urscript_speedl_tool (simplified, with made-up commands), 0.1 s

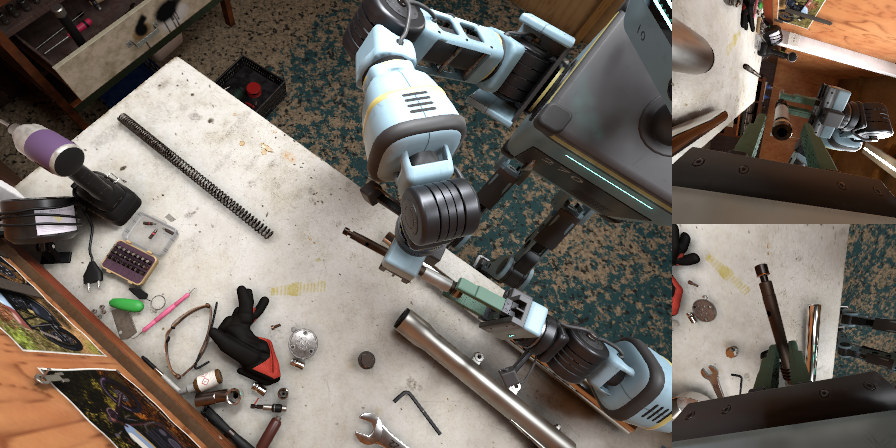R 131 620 176, -4 100 2, 47 0 88, 14. L 230 626 124, -88 -5 47, 5 -100 -3, 50. Camera 779, 5 94 35, 100 -5 0

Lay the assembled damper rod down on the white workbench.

right: speedl(in_tool([0.028, -0.001, 0.001, 0.00, 0.00, 0.00]), a=5)
right: rq_move(254)
left: speedl(in_tool([-0.001, 0.003, -0.056, 0.00, 0.00, 0.00]), a=5)
left: rq_move(140)
